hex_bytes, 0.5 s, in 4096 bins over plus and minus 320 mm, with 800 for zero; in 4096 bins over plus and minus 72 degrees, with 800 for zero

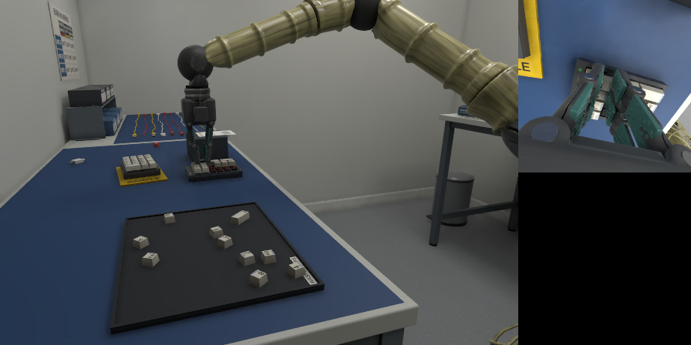R -155 218 902, 0 100 0, 96 0 30, 15. Camera 1129, 0 28 96, 100 1 0

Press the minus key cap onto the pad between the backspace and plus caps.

7FF802802800800800BC1
